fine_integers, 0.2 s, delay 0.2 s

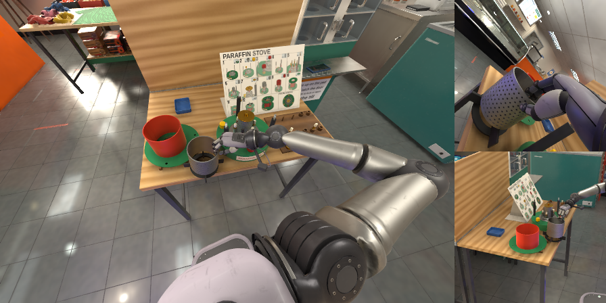R 410 -118 120, 27 44 -86, 45 73 51, 4, tips 12 32 103, 20 48 104, 5 49 105, -8 36 47. Base. Head -22 55. Camera 117 -29 561, 53 -21 -82, -38 -93 0
41048,-11759,12035,7826,27844,7667,387,1193,3248,10297,1967,4840,10445,518,4950,10492,-832,3584,4715,0,0,0,-3861,9615

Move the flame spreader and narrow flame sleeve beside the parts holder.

41088,-11763,13306,7824,27848,7666,690,1292,3002,10381,1962,4885,10549,515,4980,10486,-828,3449,5307,-3,0,-2,-3845,9610
